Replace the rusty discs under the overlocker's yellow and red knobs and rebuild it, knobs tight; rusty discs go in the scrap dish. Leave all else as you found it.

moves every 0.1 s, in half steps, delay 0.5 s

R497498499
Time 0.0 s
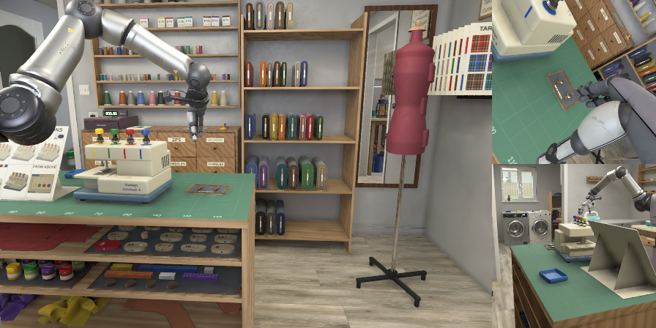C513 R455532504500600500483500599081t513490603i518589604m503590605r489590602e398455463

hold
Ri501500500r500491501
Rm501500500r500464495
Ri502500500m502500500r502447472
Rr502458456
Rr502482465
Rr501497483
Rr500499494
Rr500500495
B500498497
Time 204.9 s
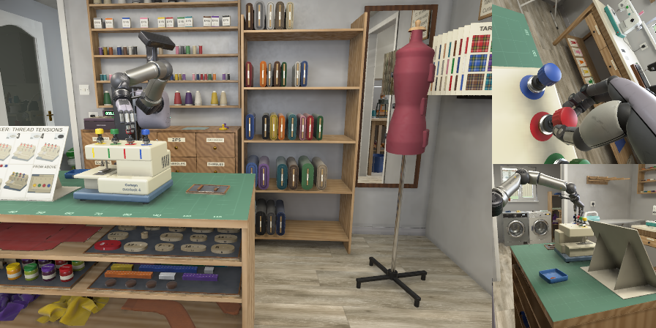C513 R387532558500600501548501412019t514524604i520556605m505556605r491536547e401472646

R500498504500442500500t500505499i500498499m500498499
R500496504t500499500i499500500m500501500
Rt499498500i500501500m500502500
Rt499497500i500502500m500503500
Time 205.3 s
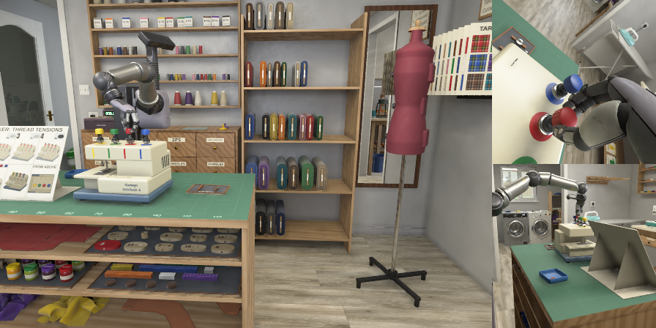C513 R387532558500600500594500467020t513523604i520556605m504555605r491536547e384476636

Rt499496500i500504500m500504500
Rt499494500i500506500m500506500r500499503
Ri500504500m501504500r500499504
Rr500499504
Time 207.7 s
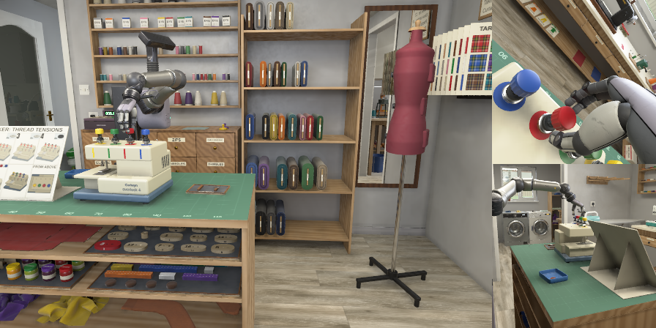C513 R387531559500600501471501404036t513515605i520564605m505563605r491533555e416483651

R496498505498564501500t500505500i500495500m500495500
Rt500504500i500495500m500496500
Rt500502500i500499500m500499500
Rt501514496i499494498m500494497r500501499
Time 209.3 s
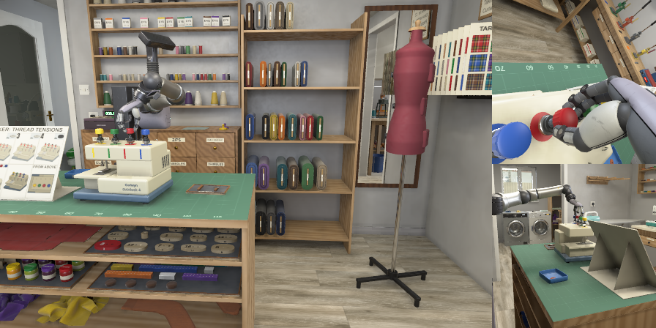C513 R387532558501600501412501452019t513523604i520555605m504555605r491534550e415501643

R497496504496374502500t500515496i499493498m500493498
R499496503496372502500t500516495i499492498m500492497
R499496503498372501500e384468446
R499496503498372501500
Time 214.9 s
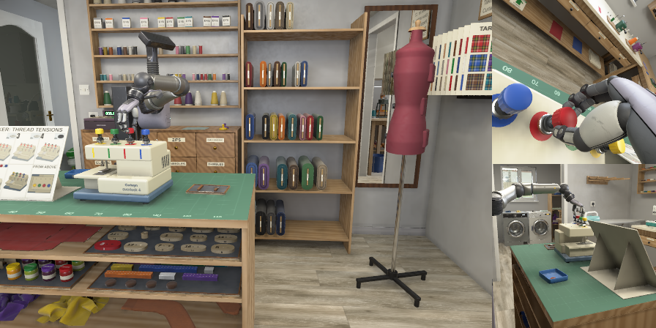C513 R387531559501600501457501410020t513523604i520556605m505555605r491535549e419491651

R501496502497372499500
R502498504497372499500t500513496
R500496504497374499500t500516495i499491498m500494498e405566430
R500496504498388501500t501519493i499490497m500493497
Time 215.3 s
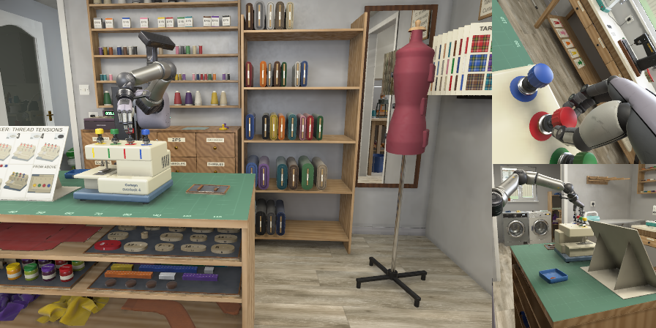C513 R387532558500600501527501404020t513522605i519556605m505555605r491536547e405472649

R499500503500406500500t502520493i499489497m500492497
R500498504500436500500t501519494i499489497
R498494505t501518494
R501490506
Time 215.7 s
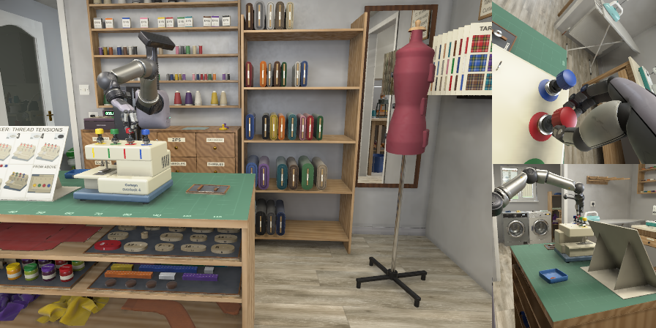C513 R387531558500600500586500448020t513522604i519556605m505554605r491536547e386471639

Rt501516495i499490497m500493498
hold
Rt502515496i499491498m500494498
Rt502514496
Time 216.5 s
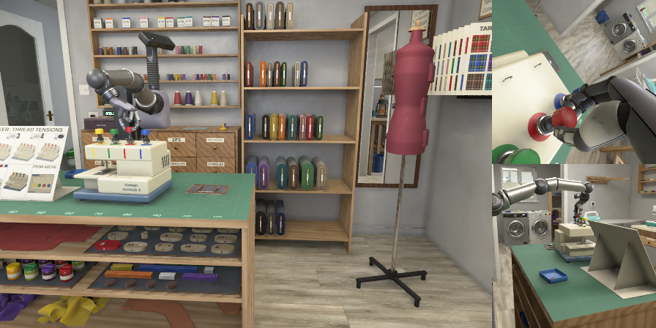C513 R387530558500600500600500499019t512523604i520556605m505555605r491536547e372487629

hold
Rt501511497i499493498
Rt502514496i499492498m499495499
hold
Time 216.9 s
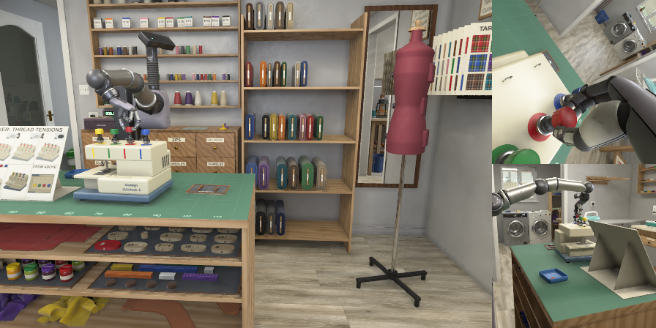C513 R387530558500600500600500499020t513523604i520556605m505555605r491536547e372487629

Rt502515496m500494498
Rt501514496
R502496504t501512497m500495498
R501490506
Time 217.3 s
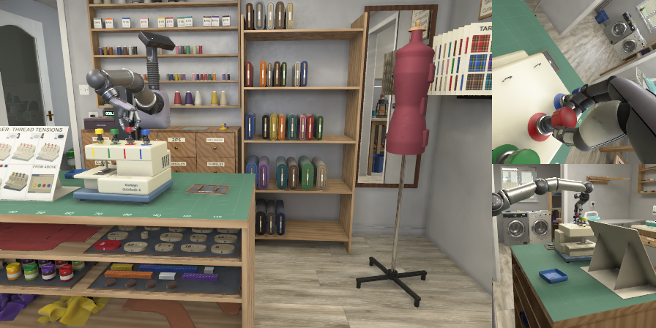C513 R387530558500600500600500499020t513522605i520556605m505555605r491536547e372487629

R501482506500502500500i499493498
R498472510500510500500t501511497m500496499
R498468514500524500500
R497472524500548500500
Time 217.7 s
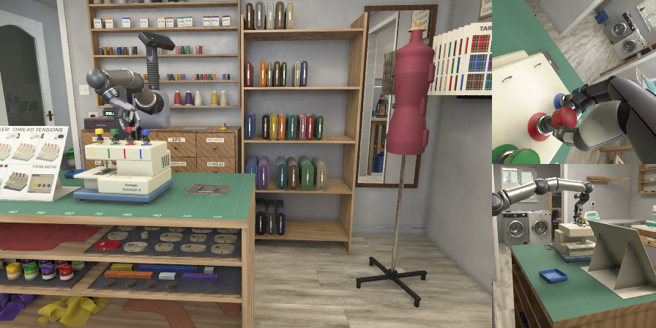C513 R387530558500600500600500499020t513523604i520556605m505555605r491536547e372487629

R493482535500568500500e565404565
R489490544501588502500e582406579
R487496552501604502500e595420591
R486500555501618502500e605440598
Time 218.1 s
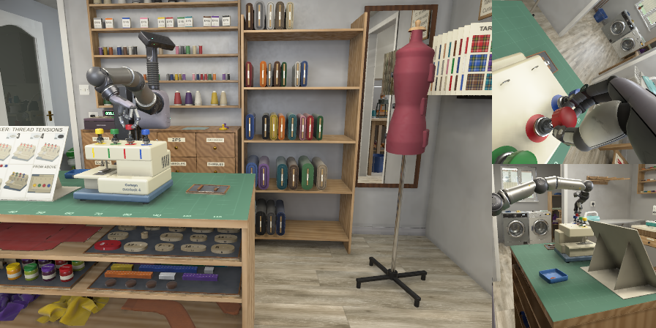C513 R387527559500600500600500496020t513523604i520556605m505555605r491536547e373485630

R484500560501624502500e615464600
R485506557500626500500e620496593
R487518549500624500500e622528579
R492538536500614500500e613556556
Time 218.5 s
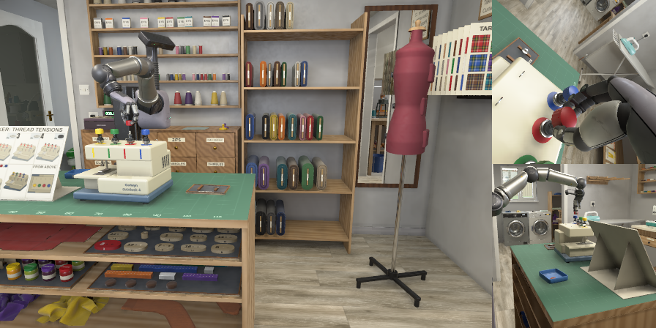C513 R386525564500600500590500457020t513523604i520556605m505555605r491536547e382470639

R495558521500598500500e595572532
R497570508500572500500e568570510
R497572504500542500500
R497560504
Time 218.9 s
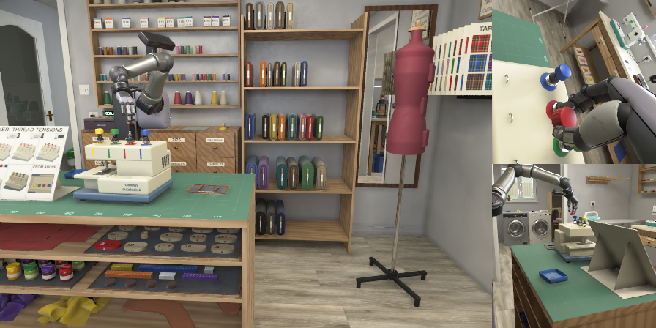C513 R383525573500600500540500408020t513523604i520556605m505555605r491536547e401462656

R497542504
R499524503t500505499i500496499m500498499
Rt501500500i500499500m500499500
Rt500499500i500502500m500502500
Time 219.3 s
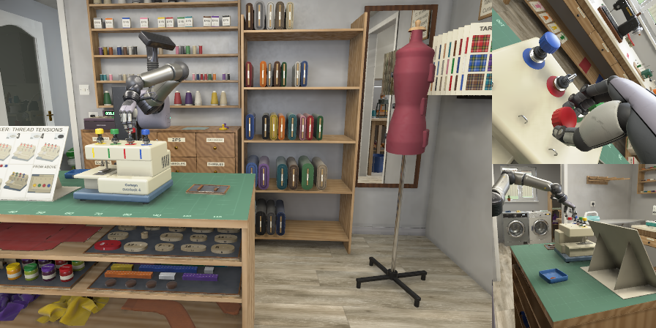C513 R383535576500600500487500401020t513523604i520556605m505555605r491536547e418472663

Rt500498500i500503500m500503500
Rt500497500i500504500m500504500
Rt500493500i500507500m500508500r500499502
Rr500498505
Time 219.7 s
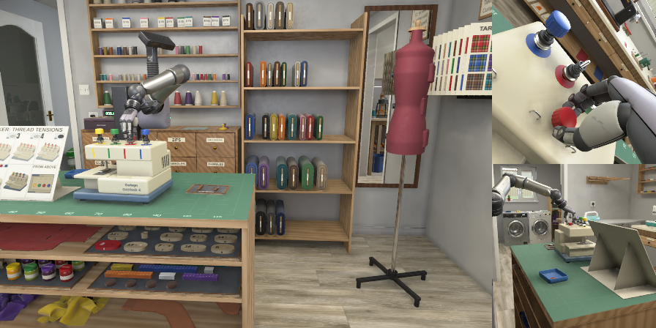C513 R382542576500600500483500402021t513522605i520556605m505555605r491536547e419475661

Rr500498506
Rr500499505
Rr500500504
hold
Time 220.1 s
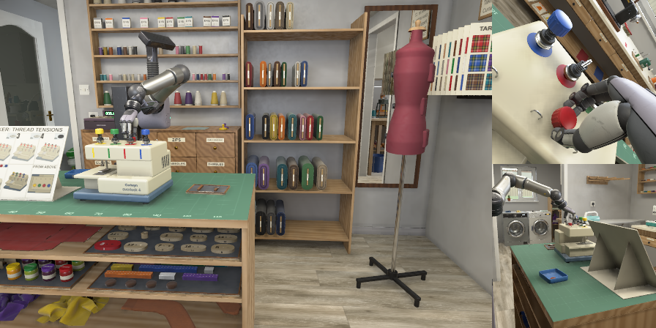C513 R382542576500600500483500401028t513519605i520560605m505559605r491536547e419476661

hold
hold
hold
hold
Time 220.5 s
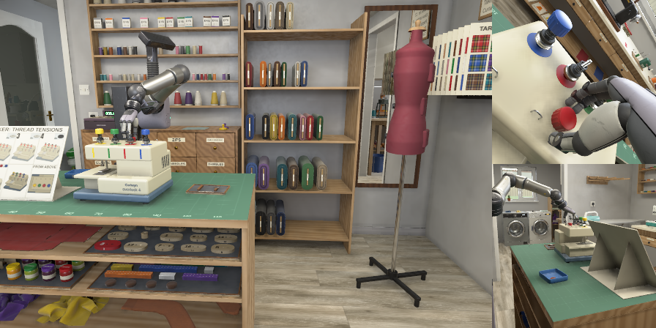C513 R382542576500600500483500401038t513514605i520565605m505564605r491534553e419476661

hold
R498498501
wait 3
R499488503
R499472503
R501448502
R501430502e503492514
R501422497
R504424491
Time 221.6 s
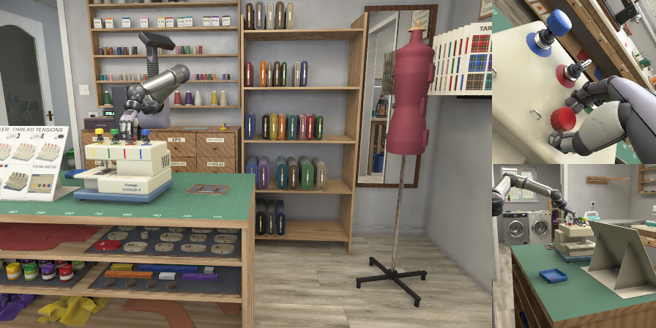C513 R382542576500600500483500401038t513514605i520565605m505565605r491534555e419476661

R509440470
R514460450
R519480432
R520496426e482534444
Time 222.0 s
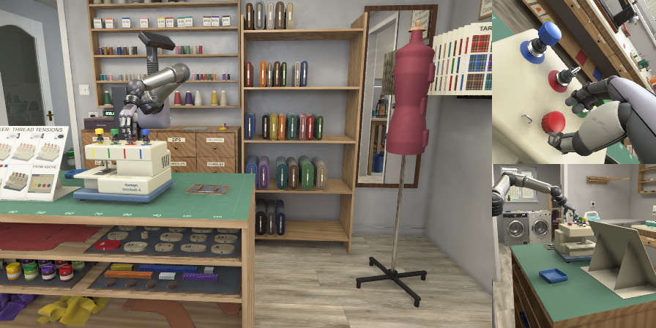C513 R382535576500600500483500401038t513514605i520565605m505565605r491534555e419474663

R518514434
R515532451
R509550473
R503562489
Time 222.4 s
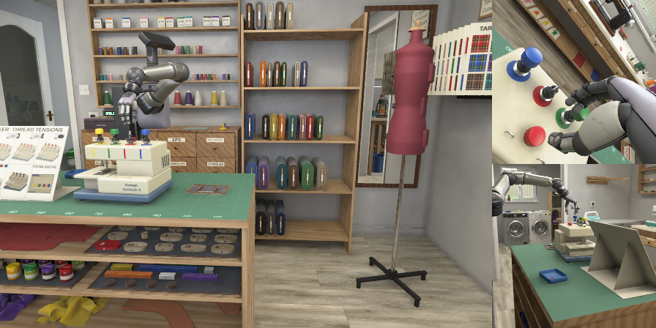C513 R384525572500600500483500401038t513514605i520565605m505565605r491534555e418474661

R502564499498500501500
R501560502
R499546503
R499530503
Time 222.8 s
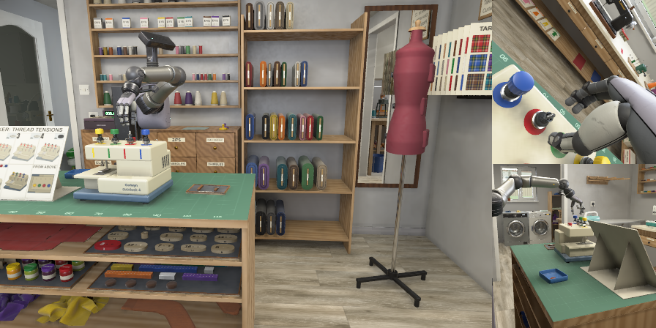C513 R386526560500600501483501402038t513514605i520565605m505565605r491534555e415479653

R499514503
hold
hold
Rt500505500i500495500m500496500
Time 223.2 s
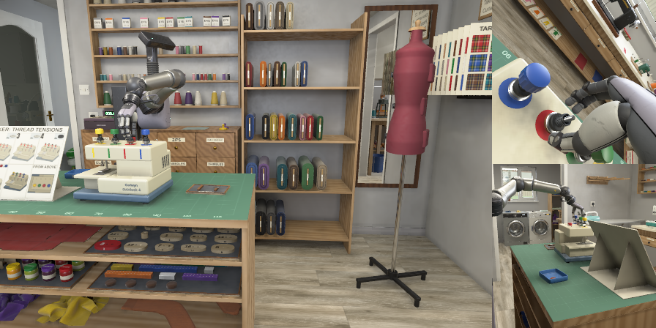C513 R387537558500600500483500401038t513514605i520565605m505565605r491534555e415482651

Rm500495500
Rt499505500i500494500m500495500
Rt499505500i500495500m500495500
Rt500503499i500498499m500498499
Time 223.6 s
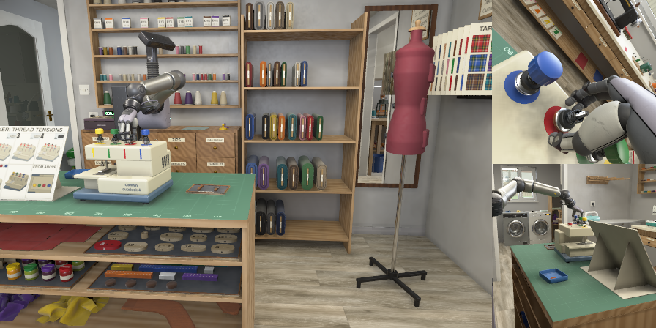C513 R387541558500600500483500402038t513514605i520565605m505565605r491534555e415483650

Rt500505499i500497499m500497499r500500498
Rt500502500i500498500m500499500r500500501
R499496503t500504500i500497500m500498500r500500499
R499492503r500500498
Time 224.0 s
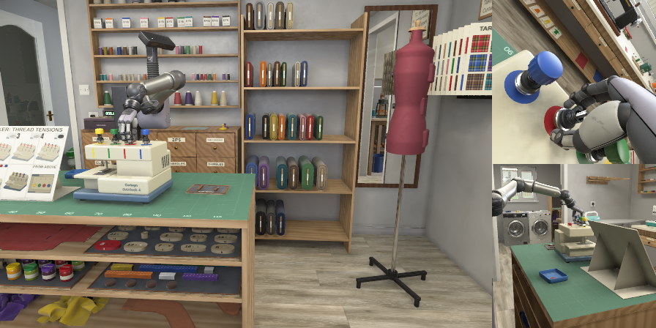C513 R387541558500600500483500402028t513519605i520559606m505559605r491534555e415483650

R499486503t501505499m500498500
R501482502t501504499r500500498e502502499
R501480502t500503499e502502499
R501482502e502502499
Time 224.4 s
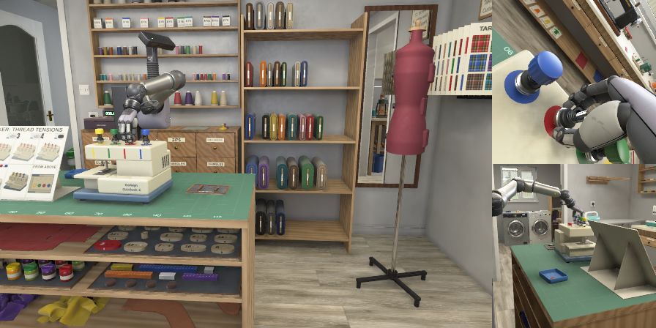C513 R387541558500600500483500402023t512521605i520557605m505557605r491534555e415483650

Rt500502500r500500501
R499492503
Ri499499500m500499500
Rt501502500r500500501
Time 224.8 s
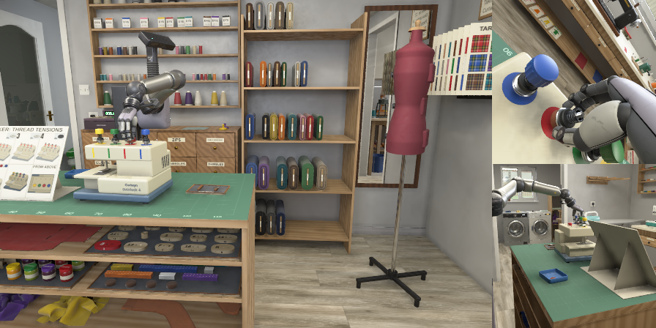C513 R387539558500600500483500402022t513521605i520556605m505556605r491534552e415483651

hold
hold
R499492503t500502499r500500501
R499484503
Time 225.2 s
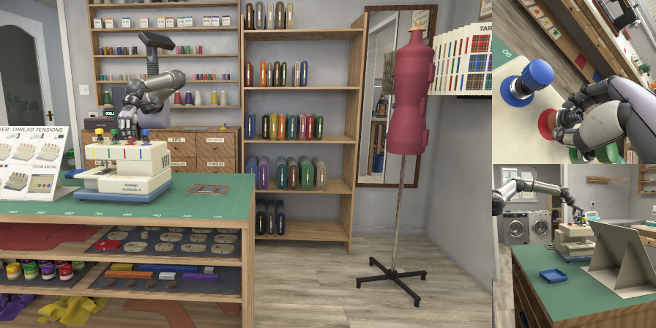C513 R387537558500600500483500402023t512521605i520556605m505556605r491534553e416483651

R501472502
R501462502
R501454502
R497452504t499503500
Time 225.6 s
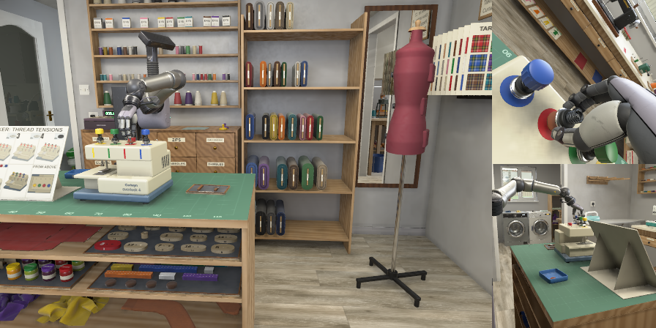C513 R387537558500600500483500402023t513521605i520557606m505556606r491534553e416483651

R497454508i500498500m500499499
R495458516r500500499
R492468536e510484524
R486478555t501502499e517480536
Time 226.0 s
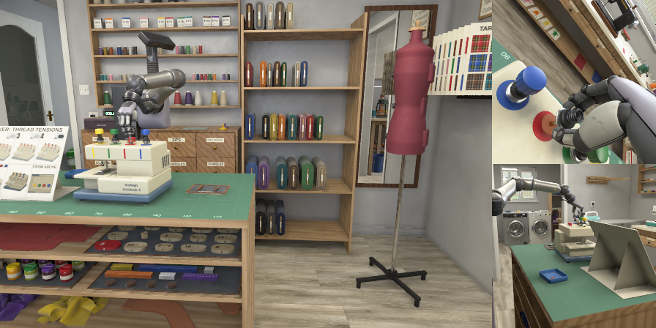C513 R387533558500600500483500402023t513521604i520557606m505556606r491534554e415481651

R482490573e520476548
R480498578e519474553
R482510570t500502500r500500501e516482544
R487524552t500504500i500498499
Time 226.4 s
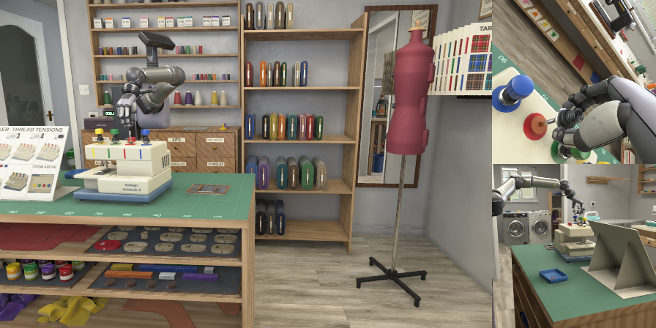C513 R387526560500600500483500402023t512521605i520556606m505556605r491534554e415479653

R492538531t500505499r500500499
R497546515t500504499
R499542507
R499532503t500503500
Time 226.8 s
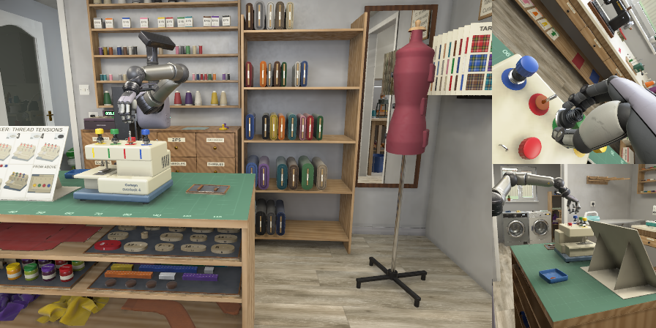C513 R384524571500600499483499401023t513521604i520556606m505556605r491534553e418475660

R499518503t500504500m500498500
Rt501505499r500500499
Rt501504499
Rt500503499m500499499
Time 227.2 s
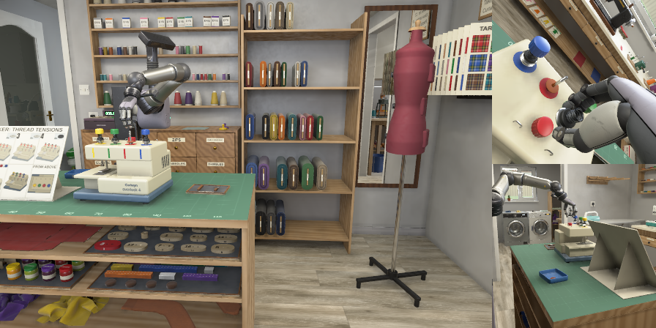C513 R383531576500600500483500402022t512521604i520556605m505556605r491534553e419473664

Rt500502500
Rr500500501
R499502503t500502500
R499510503
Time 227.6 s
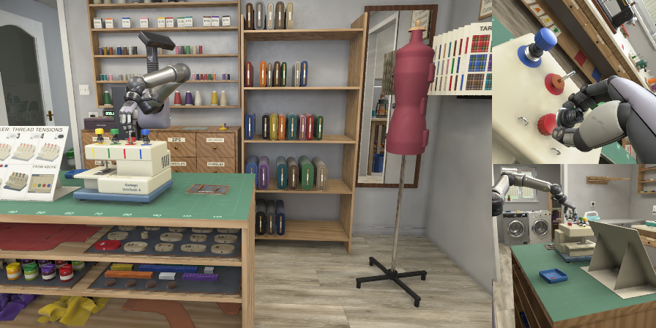C513 R383534576500600500483500402022t513521605i520556605m505556605r491534552e419474663

R499518503i500499500r500500501
R499522503
R500522504m501500500
R500518504r500500501
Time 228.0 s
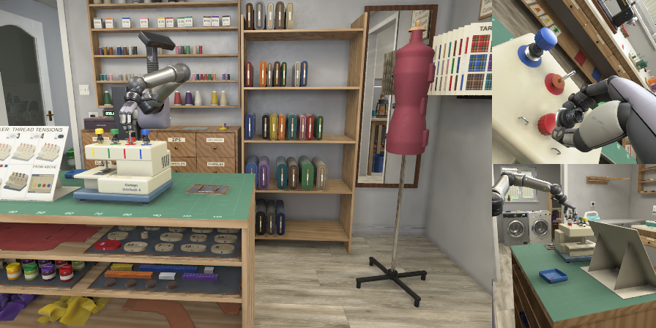C513 R383534576500600500483500402023t512521605i520556605m505556605r491534552e419474663

R499512503t500501500i500499500m500500501
Rt500499500i500499500m499500500r500500499
Rt500498500i500502500m499501500r500500499
R501498502t500497500i500503500m500503499
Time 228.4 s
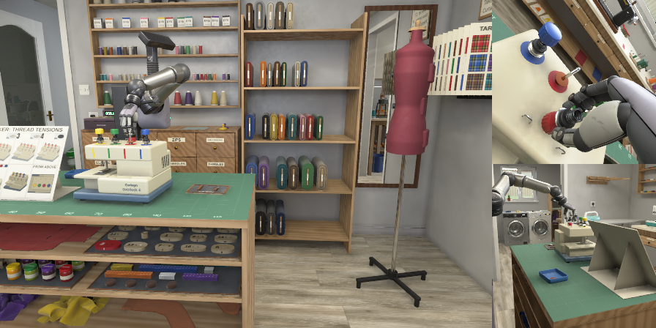C513 R382537576500600500483500402023t512521605i520556605m505556605r491534553e419474663

Rt500496500i500505500m500504500
Rt500494500i500507500m500506500r500500501
Rt500496500r500500502
Rm500504500
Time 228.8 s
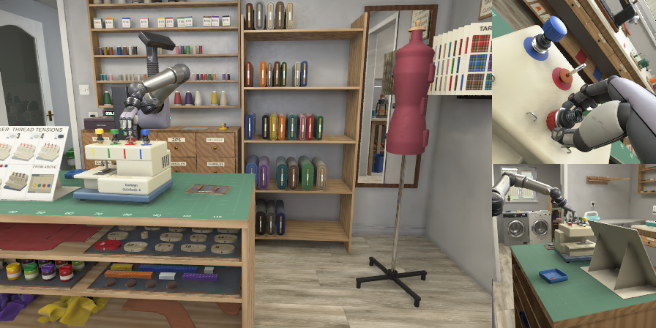C513 R382539576500600500483500402024t512520605i520556606m505556605r491534553e419475662

hold
hold
hold
Rr500500501
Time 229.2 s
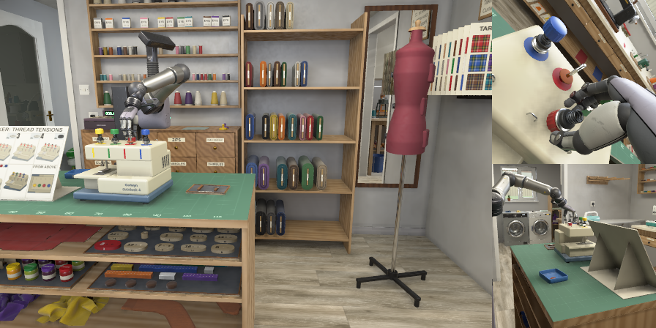C513 R383539576500600500483500402035t512515605i520563606m505562605r491534553e419475662

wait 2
R499488503
R499474503e505502504
R499450503
R500432500
R503428494
R506434481
R510454459
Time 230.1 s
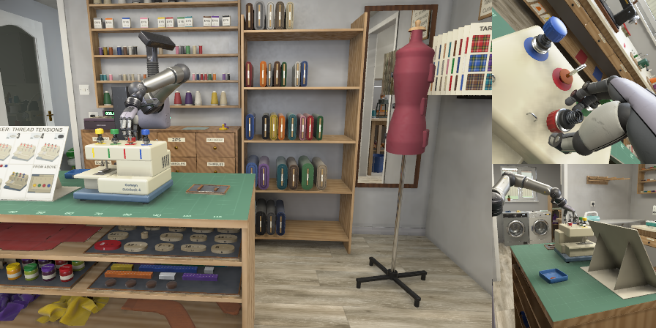C513 R383539576500600500483500402039t512514605i520565606m505565605r491534556e419474662

R515474438e485522454
R518492427e482532444
R520506426e481536442
R516522444
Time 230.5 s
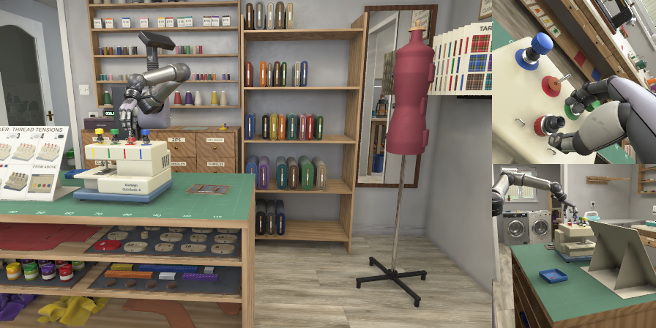C513 R383530576500600500483500401039t512513605i520565606m505565605r491534556e419473664

R510540463
R505556484
R502566495
R500564500
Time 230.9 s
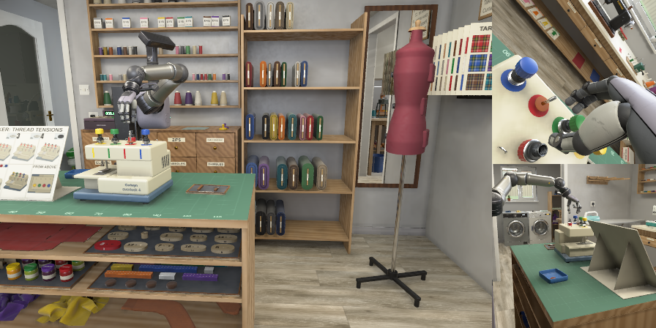C513 R385524567500600500483500402039t512513605i520565606m505565605r491534556e417476658

R499558503e503520489
R499542503
R499528503
R501514502
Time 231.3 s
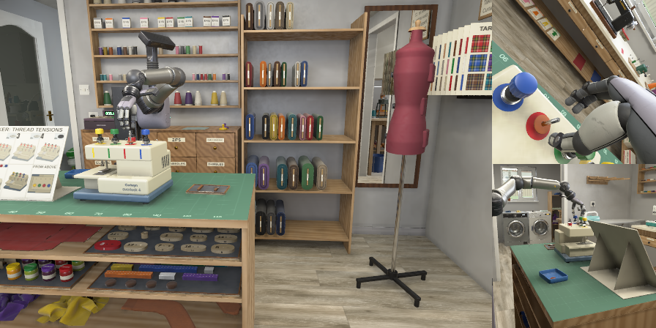C513 R387530559500600500483500402039t512513605i520565606m505565605r491534556e415480652

hold
hold
Rt500505500i499495500m501496501
R499498503t500506500i499494500m501495501
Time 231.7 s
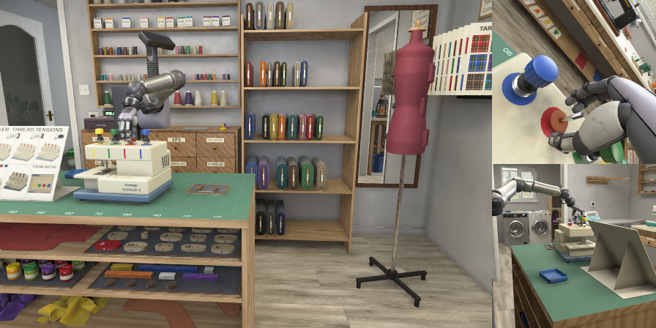C513 R387540558500600500483500402039t512513605i520565606m505565605r491534556e416483650

Rt500506500i500494500m500495500
Rt500502499i500498499m500498499
Rt501506499i500497500m500497499r500500498
Rt500503500m500497500r501500500
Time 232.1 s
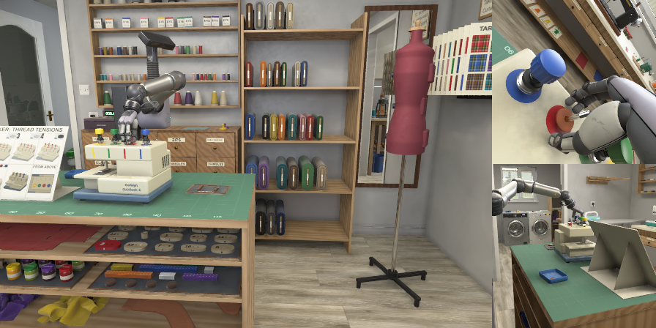C513 R387542558500600500483500402039t512513605i520565606m505565605r491534556e416484650

Rt500504500i500498500m500498500r500500499
Rt500503499r500500498
Rt500505499i500497499m500498499
R499496503r500500498
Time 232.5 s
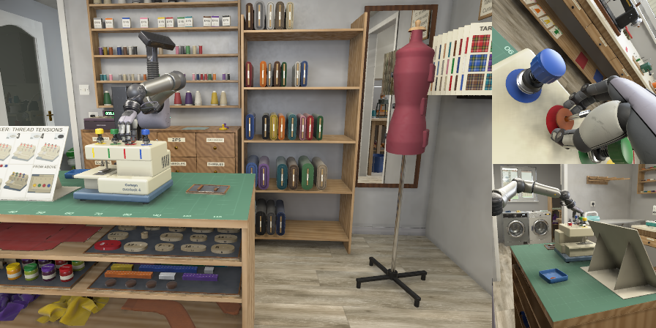C513 R387542558500600500483500402027t512519605i520559605m505559605r491534556e416484650

R499492503t501505499r500500498
R501486502
R501482502
R501480502
R499482503
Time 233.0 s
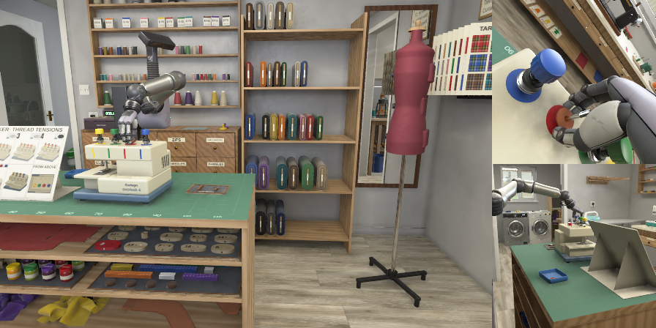C513 R387542558500600500483500402023t512521604i520557605m505557605r492534553e416484650

R499486503
hold
hold
hold
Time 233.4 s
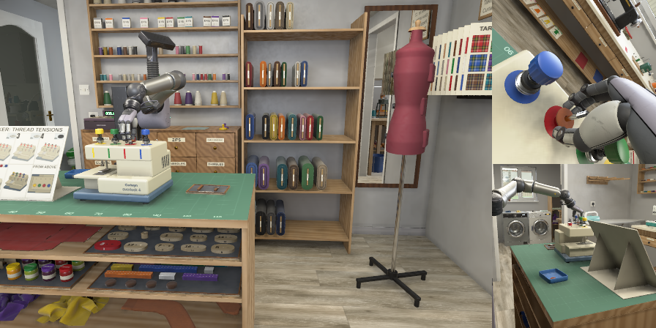C513 R387541558500600500483500402022t513522604i520557605m505557605r492534551e416483650

R501492502
R501484502
R499470503
R499458503
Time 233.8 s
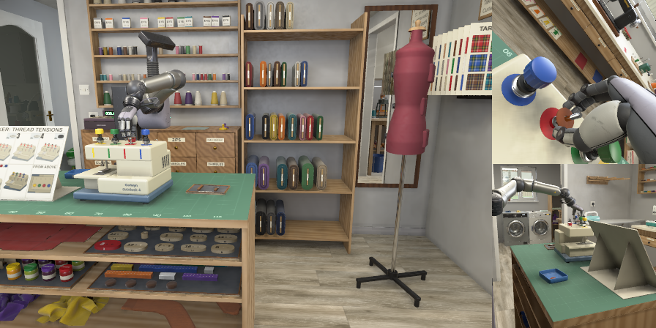C513 R387538558500600500483500402022t513522604i520557605m505557605r492534551e415482651

R499450503
R498448501
R490446503500502500500e495494498
R478444505500506500500
R443442512500516500500
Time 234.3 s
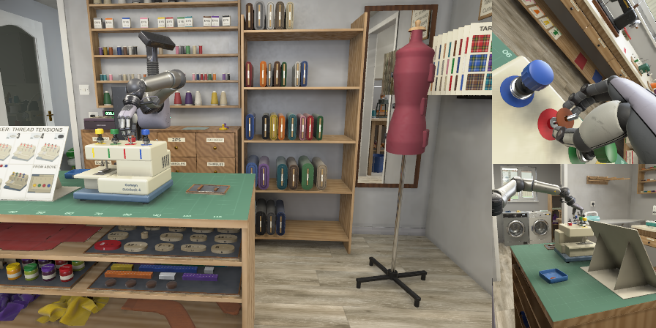C513 R387536558500600500483500402022t513522604i520557605m505557605r492534551e415482651

R405442520500526500500
R375452542500536500500e481482494
R365464566500542500500e490484503
R366480590500544500500e499486512
